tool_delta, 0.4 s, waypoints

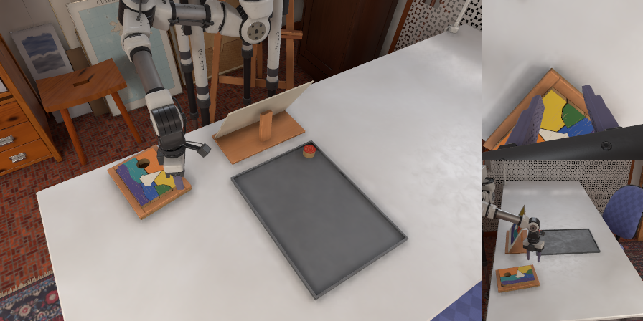R -180 767 583, 0 100 0, 7 0 -100, 51. Base. Camera 852, -1 77 64, 100 1 0

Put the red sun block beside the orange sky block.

R669531499500500539500 B500500500
